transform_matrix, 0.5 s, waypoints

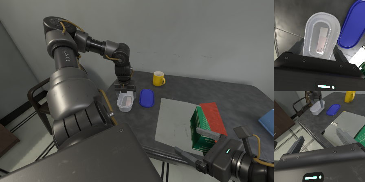R 343 161 180, -10 88 -47, 99 11 -1, 110. L 303 583 70, 8 11 -99, 82 -57 0, 91. Camera 92 76 545, 39 68 -62, 87 -49 0
right matrix: -0.045 0.994 -0.101 0.343 0.470 0.110 0.876 0.161 0.882 -0.008 -0.472 0.180; gripper: 0.110
left matrix: 0.568 0.820 0.076 0.303 0.813 -0.573 0.105 0.583 0.130 0.002 -0.992 0.070; gripper: 0.091

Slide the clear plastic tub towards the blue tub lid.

right matrix: -0.044 0.994 -0.102 0.344 0.470 0.110 0.876 0.160 0.882 -0.009 -0.471 0.179
left matrix: 0.568 0.819 0.082 0.301 0.811 -0.574 0.115 0.586 0.141 0.002 -0.990 0.052; gripper: 0.110
